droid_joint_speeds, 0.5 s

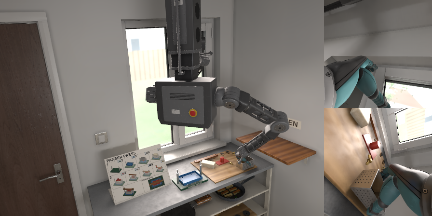R joints 37 56 -103 95 -40 -41 68, 419 -303 57, 47 -41 -78, 65 76 -1, 86, tips 15 -4 125, 23 97 126, 6 97 125, -10 40 66. L joints 72 -1 -44 112 -75 -90 53, 463 116 970, 85 52 13, 36 -36 -86, 96, tips 15 12 123, 21 -106 124, 4 -106 125, -13 -107 122. Torso joints 629. Base. Camera -1213 -425 982, 86 42 -28, 42 -90 -7

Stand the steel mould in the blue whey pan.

[0.00, 0.00, 0.00, 0.00, 0.00, 0.00, 0.00, 0.35, 0.001, 0.020, 0.000, -0.001, -0.026, 0.000, 0.001, -0.024, 0.000, 0.000, 0.000, 0.000, 0.00, 0.00, 0.00, 0.00, 0.00, 0.00, 0.00, 0.00, 0.000, 0.000, 0.000, 0.000, 0.000, 0.000, 0.000, 0.000, 0.000, 0.000, 0.000, 0.000, 0.000, 0.000, 0.000, 0.000]
